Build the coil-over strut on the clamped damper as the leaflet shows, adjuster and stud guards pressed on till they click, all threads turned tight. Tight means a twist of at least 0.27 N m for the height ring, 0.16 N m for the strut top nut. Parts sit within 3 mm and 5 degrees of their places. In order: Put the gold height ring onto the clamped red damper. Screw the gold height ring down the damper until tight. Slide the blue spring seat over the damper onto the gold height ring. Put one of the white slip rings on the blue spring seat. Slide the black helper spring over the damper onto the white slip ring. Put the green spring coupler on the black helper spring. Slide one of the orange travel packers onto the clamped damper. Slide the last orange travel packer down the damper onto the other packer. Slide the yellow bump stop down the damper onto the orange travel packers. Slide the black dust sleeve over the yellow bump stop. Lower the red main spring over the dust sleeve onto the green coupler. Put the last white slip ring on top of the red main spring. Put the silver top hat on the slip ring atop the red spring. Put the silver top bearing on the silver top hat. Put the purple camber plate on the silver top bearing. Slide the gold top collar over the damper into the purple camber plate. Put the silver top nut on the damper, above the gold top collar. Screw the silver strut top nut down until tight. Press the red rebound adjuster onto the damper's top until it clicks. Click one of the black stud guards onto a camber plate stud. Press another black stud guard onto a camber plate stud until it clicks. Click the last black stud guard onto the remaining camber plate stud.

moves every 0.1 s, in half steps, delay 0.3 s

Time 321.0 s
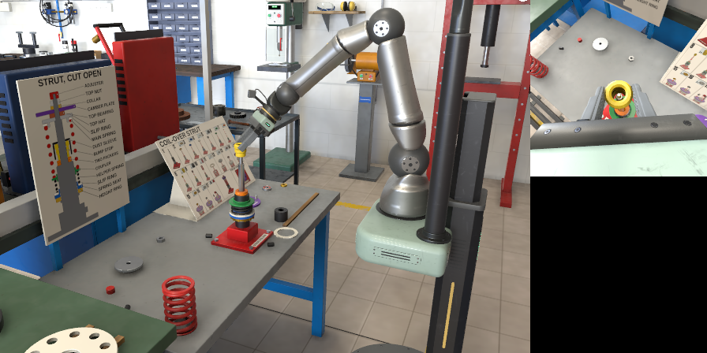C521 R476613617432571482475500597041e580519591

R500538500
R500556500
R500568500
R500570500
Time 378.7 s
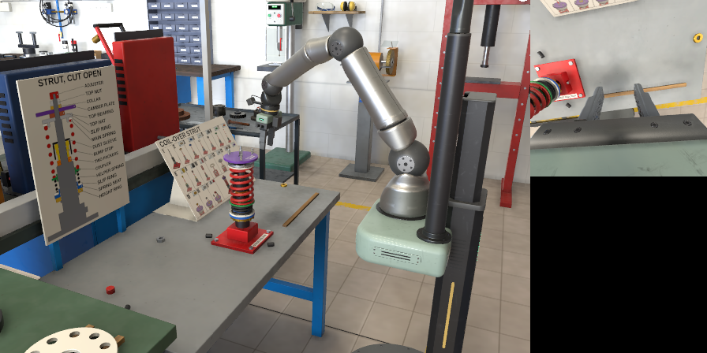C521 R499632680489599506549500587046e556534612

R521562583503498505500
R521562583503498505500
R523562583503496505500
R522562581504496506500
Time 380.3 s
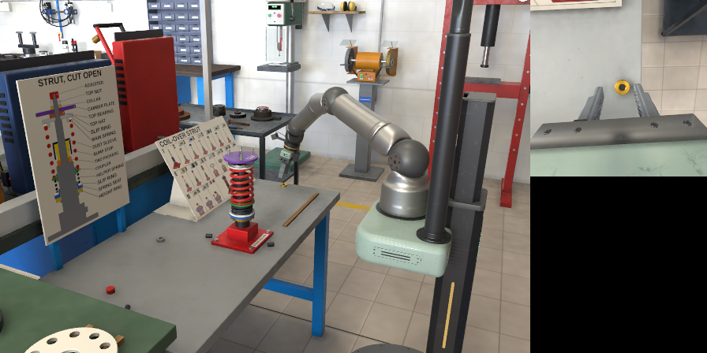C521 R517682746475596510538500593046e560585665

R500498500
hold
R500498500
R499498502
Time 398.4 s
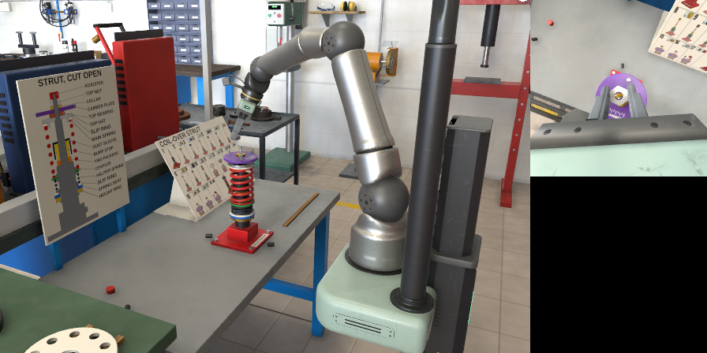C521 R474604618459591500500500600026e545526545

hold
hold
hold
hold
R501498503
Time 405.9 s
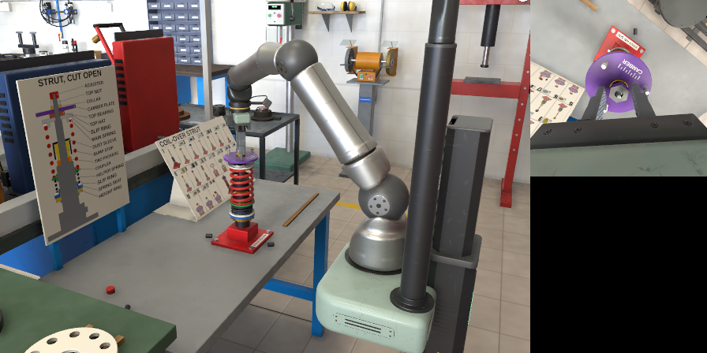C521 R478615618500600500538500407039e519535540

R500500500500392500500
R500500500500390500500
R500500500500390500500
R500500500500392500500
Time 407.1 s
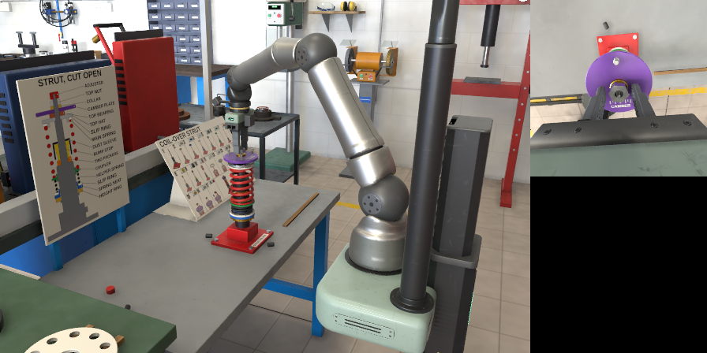C521 R478615618500600500523500597039e531532548

R500500500500390500500
R500500500500390500500
R500500500500392500500
R500500500500392500500
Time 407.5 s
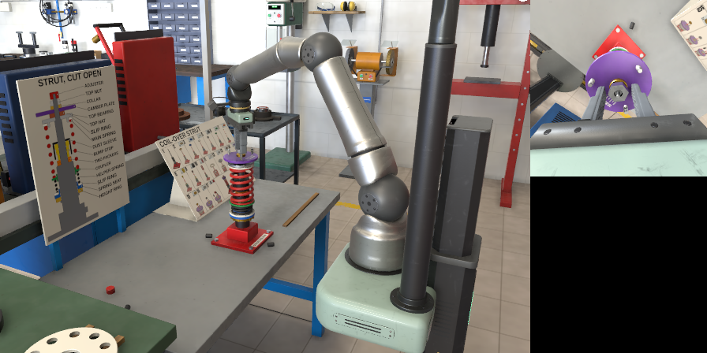C521 R478615618500600500443500582039e534532552

R500500500500396500500
R500500500500404500500
R500500500500422500500
R500500500499446502500
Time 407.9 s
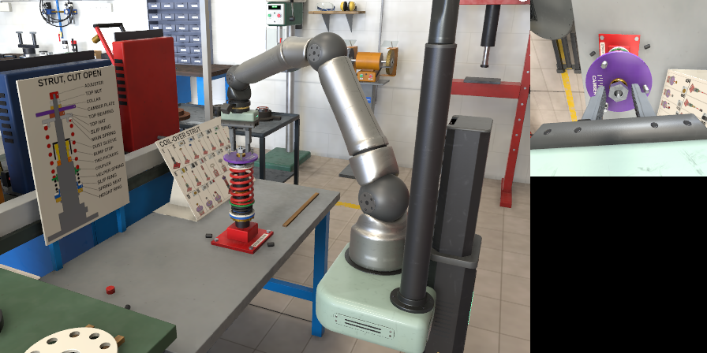C521 R478615618500600500403500522039e537533554

R500500500499468502461
R500500500500488500500
hold
hold
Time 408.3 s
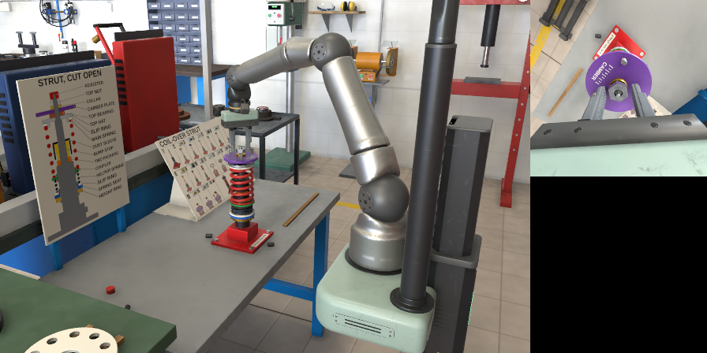C521 R478615618500600500407500463039e540533556

R500502500500510500500
R500502500500528500500
R500502500500552500500
R500502500500576500500
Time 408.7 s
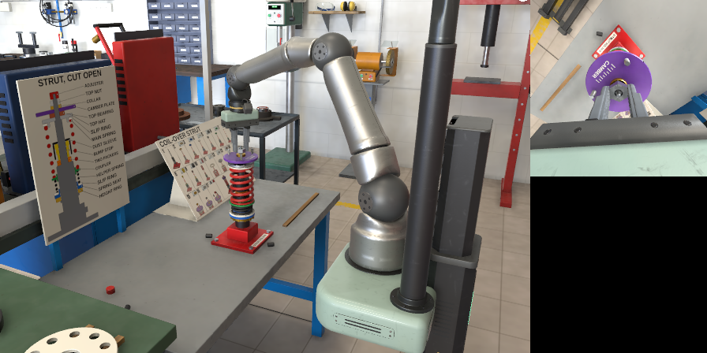C521 R478615618500600500409500458026e540533556

R500502500500592500500
R500502500500600500500
R500502500500604500500
R500502500500604500500
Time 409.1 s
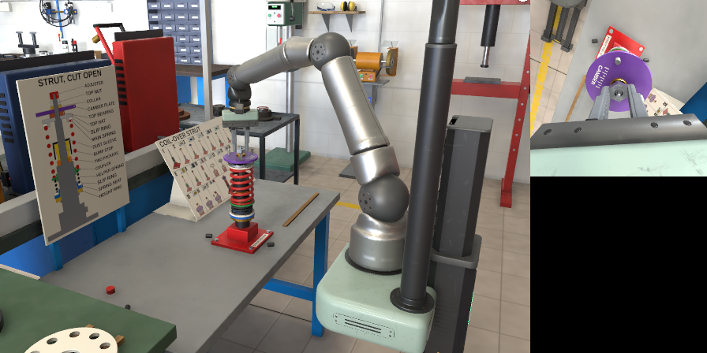C521 R478615618500600500400500495026e538533555

R500502500500604500500
R500502500500604500500
R498502499500604500500
R498502499500604500500
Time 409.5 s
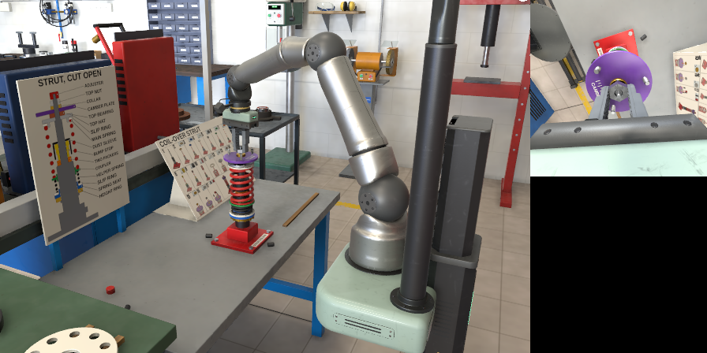C521 R478615618500600500434500575026e535532551

R500502500500604500500
R500502500500604500500
R500502500500604500500
R499502502500604500500
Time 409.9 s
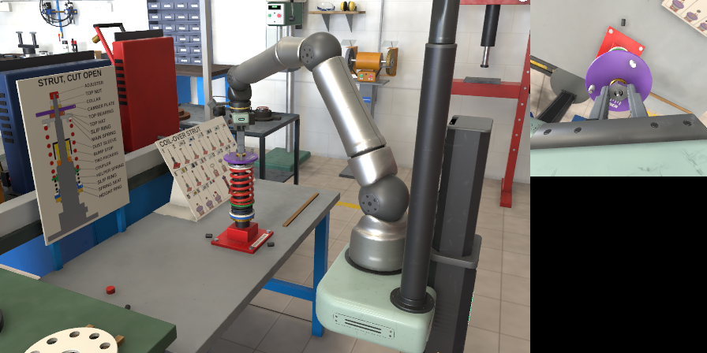C521 R478615618500600500498500600026e532532549

R499502502500604500500
R499502502500604500500
R499502502500604500500
R499502502500604500500
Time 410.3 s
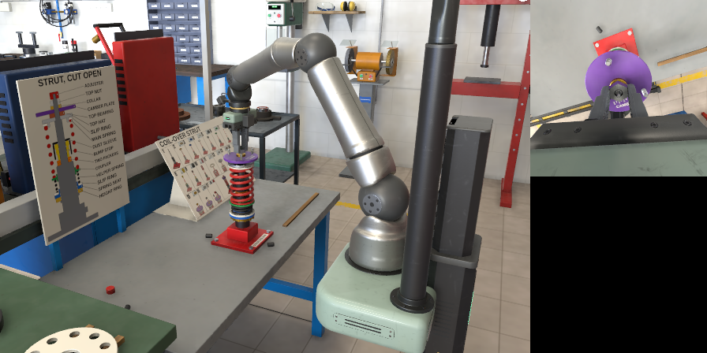C521 R478615618500600500577500563026e528533546

R499502502500604500500e475506486
R499502502500604500500
R499502502500604500500
R499502502500604500500
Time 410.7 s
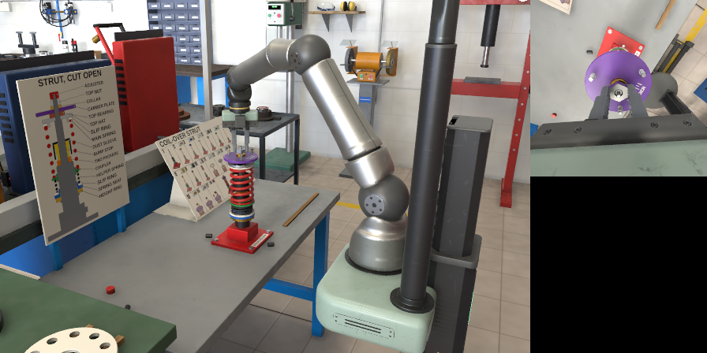C521 R478615618500600500599500488026e523534543

R500502500500604500500
R500502500500604500500
R502502501500602500500
R502502501500594500500
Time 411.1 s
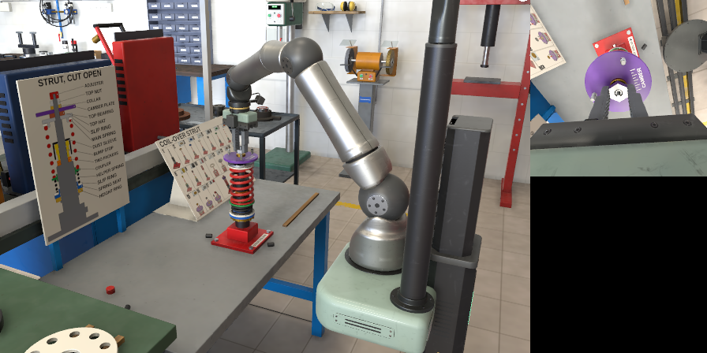C521 R478615618500600500568500427026e520535541

R502502501500578500500
R500502500500554500500
R500502500500532500500
hold
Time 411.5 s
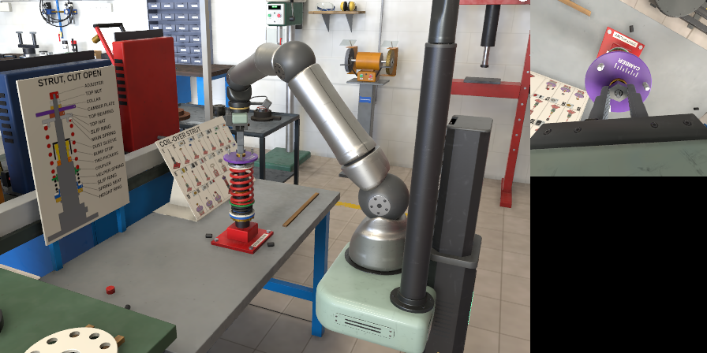C521 R478615618500600500498500400026e515537538

R500502500500502500500
hold
hold
R500502500500500500513
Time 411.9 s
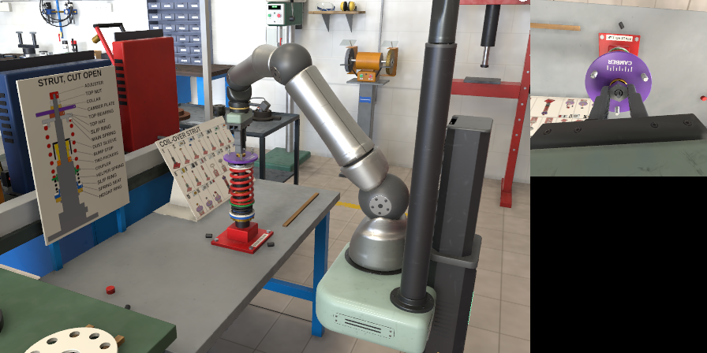C521 R478615618500600500470500405026e513537537

hold
hold
hold
R500500500500490500500
R500500500500472500500
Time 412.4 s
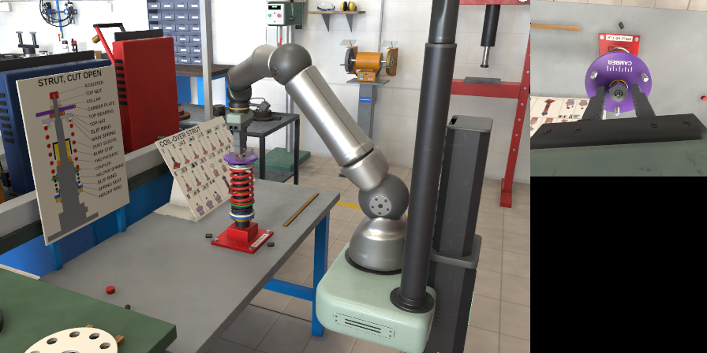C521 R478616618500600500470500405039e513538537

R502498501500448500500
R502498501500424500500
R500500500500406500500
R500500500500396500500
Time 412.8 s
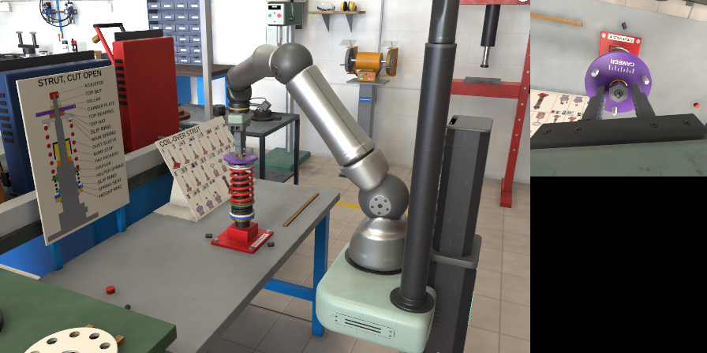C521 R478616618500600500485500401039e514537537

R500500500500392500500
R500500500500392500500
R500500500500392500500
R500500500500392500500
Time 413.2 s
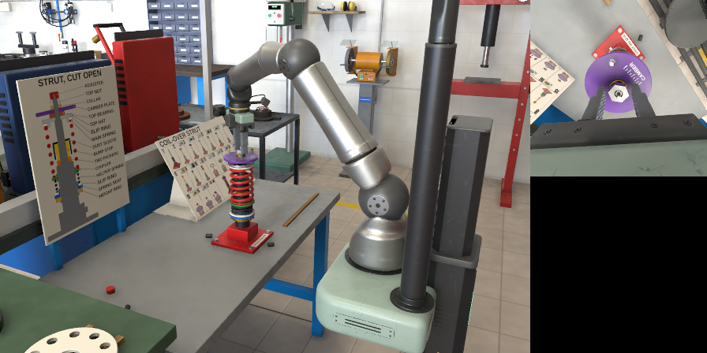C521 R478616618500600500564500423039e520535541

R500500500500390500500
R500500500500392500500
R500500500498392499500
R498500499498390499500
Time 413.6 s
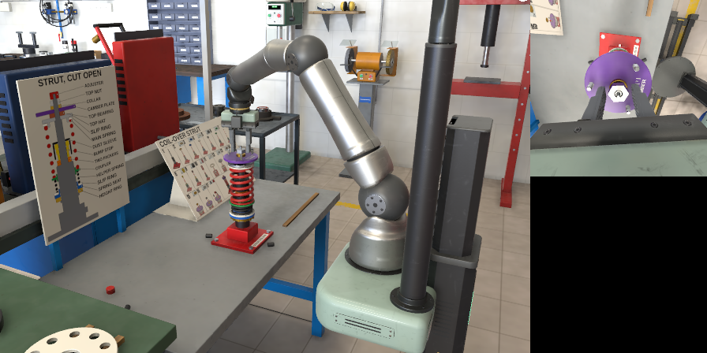C521 R478616618500600500599500486039e523533543

R500500500500392500500
R500500500500392500500
R500500500500392500500
R500500500500392500500
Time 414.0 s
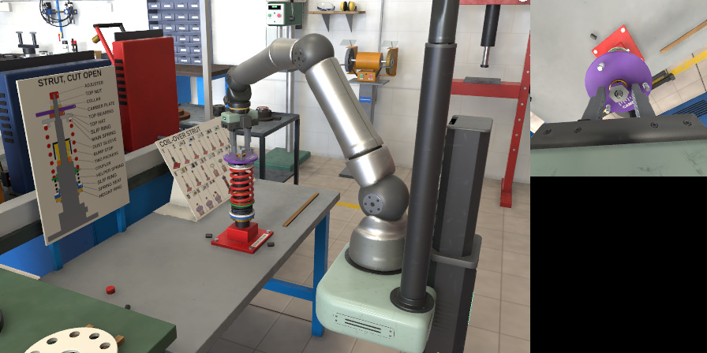C521 R478616618500600500576500565039e528533546

R500498500500390500500
R500500500500390500500e510500508
R500500500500392500500
R500500500500392500500
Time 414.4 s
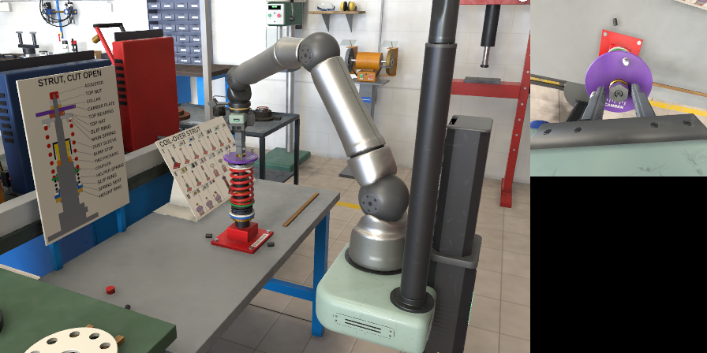C521 R478615618500600500492500600039e532532550

R502500501500392500500
R500500500500392500500
R500500500500396500500
R500500500500404500500
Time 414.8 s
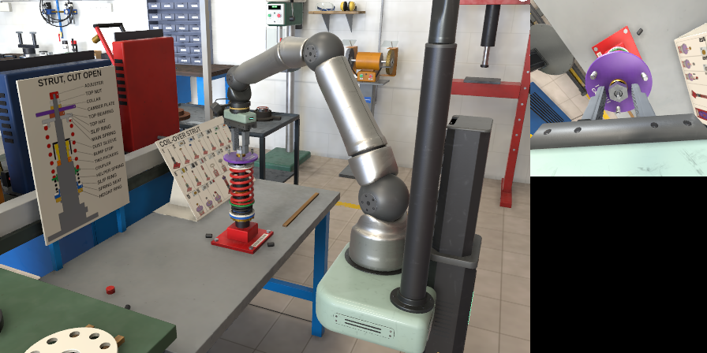C521 R478615618500600500427500568039e534532551

R500500500500422500500
R500500500500446500500
R500500500500468500461
R500500500500486500500
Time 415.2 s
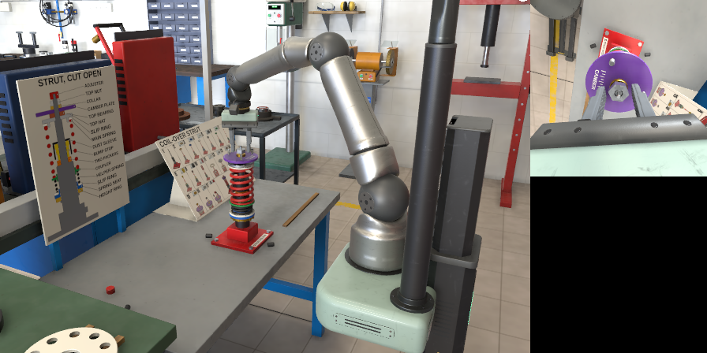C521 R478615618500600500400500499039e538532554

hold
hold
R500500500500512500500
R500500500500528500500
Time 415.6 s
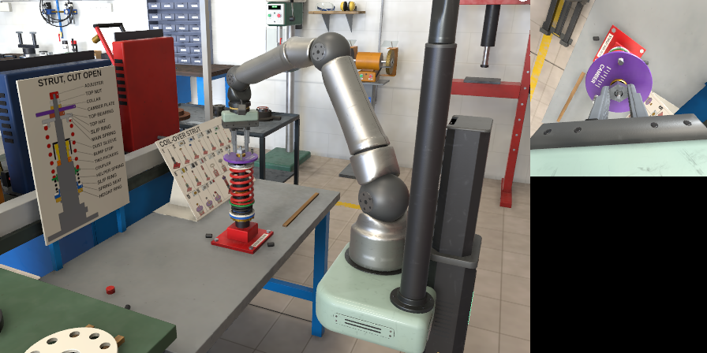C521 R478615618500600500403500478026e539533555

R500500500500550500500
R500500500500574500500
R500500500500590500500
R500500500500598500500
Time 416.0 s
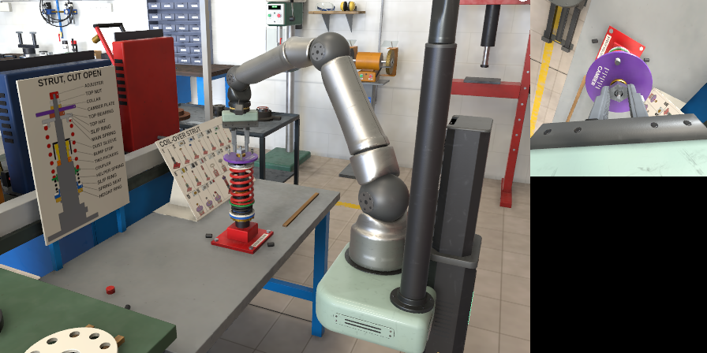C521 R478615618500600500400500499026e538532555

R500500500500600500500
R500500500500602500500
R500502500500602500500
R500502500500602500500
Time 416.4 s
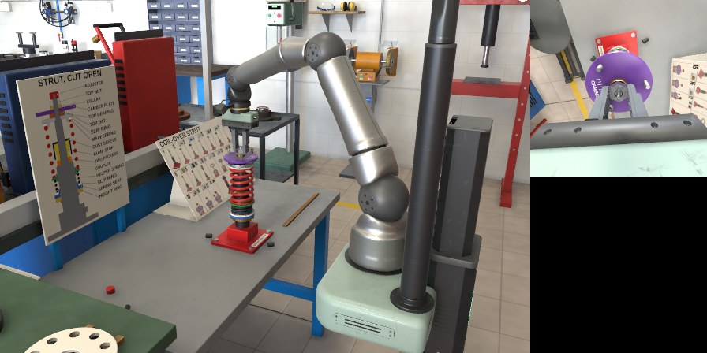C521 R478615618500600500425500566026e535532552

R500502500500602500500
R500502500500602500500
R500502500500602500500
R500502500500602500500
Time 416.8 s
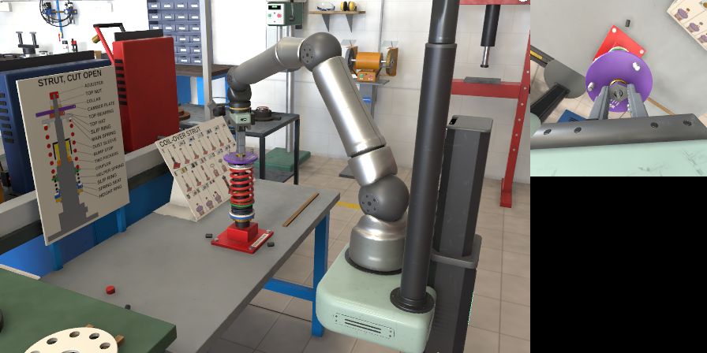C521 R478616618500600500495500600026e532532549

R500502500500602500500
R500502500500602500500
R500502500500602500500
R500502500500602500500
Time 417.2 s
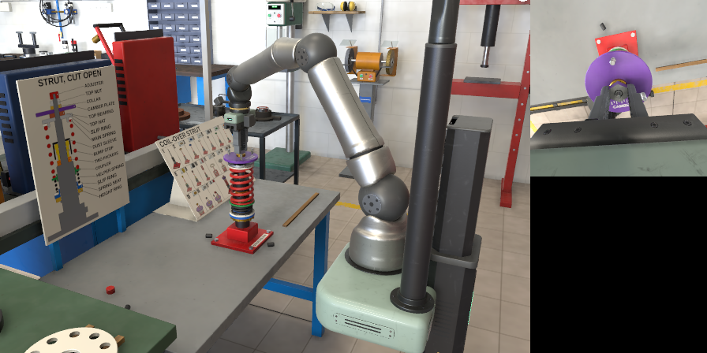C521 R478616618500600500560500580026e529532547

R500502500500602500500
R500502500500604500500
R500502500500604500500
R500502500500602500500
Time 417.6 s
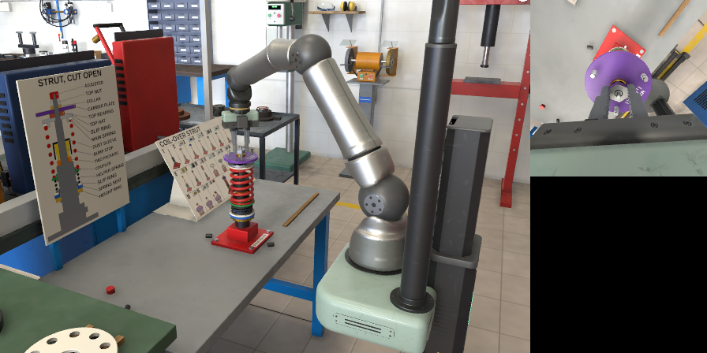C521 R478616618500600500600500504026e525533544

R500502500500600500500
R500502500500602500500e473510485
R500502500500602500500
R500502500500602500500
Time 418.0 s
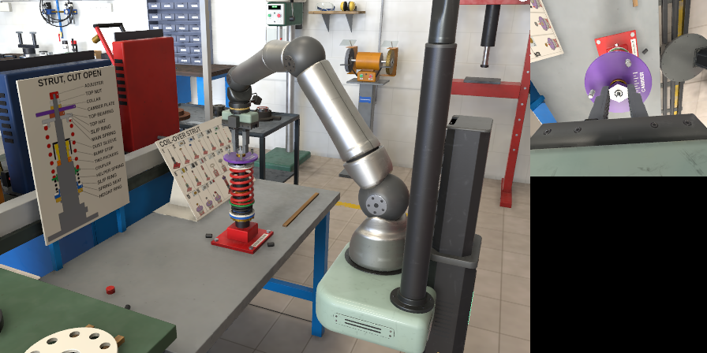C521 R478616618500600500573500432026e521534541

R500502500500598500500
R500502500500592500500
R500502500500576500500
R500500500500554500500
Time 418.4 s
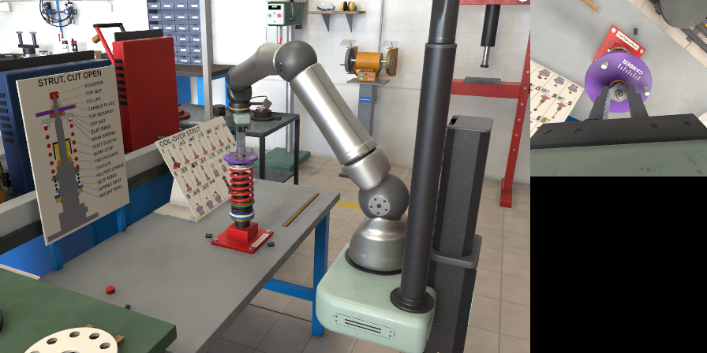C521 R478616618500600500504500400026e515537538

R500500500500530500500
R500500500500512500500
hold
hold
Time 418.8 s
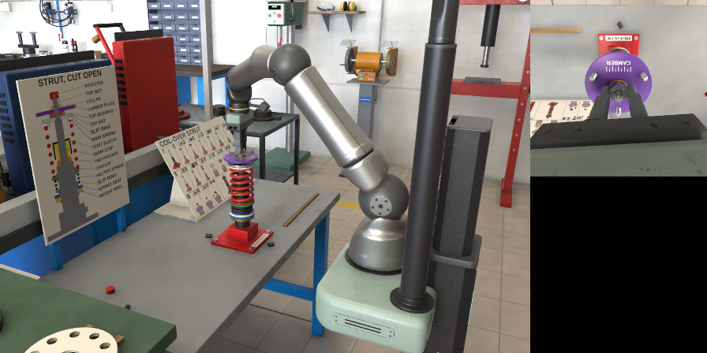C521 R478616618500600500461500408026e513538536

R500500500500500500513
hold
hold
hold
